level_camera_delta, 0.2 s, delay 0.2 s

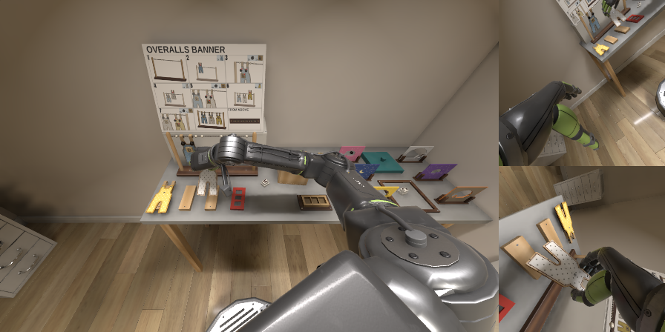R -150 428 438, -1 77 63, -100 3 -4, 44, tips 15 17 124, 21 77 126, 4 76 125, -13 74 122, -28 73 109. L -570 324 -54, 1 100 1, -11 1 -99, 96, tips 15 12 123, 21 -106 124, 4 -106 125, -13 -107 122, -28 -104 102. Base. Head -30 44. Camera 563, 0 69 72, 100 0 0

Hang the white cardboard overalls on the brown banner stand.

R502457548578500501485t500512498i500493499m500498500r500499500l500500500 L500500500500500500500 B500500500
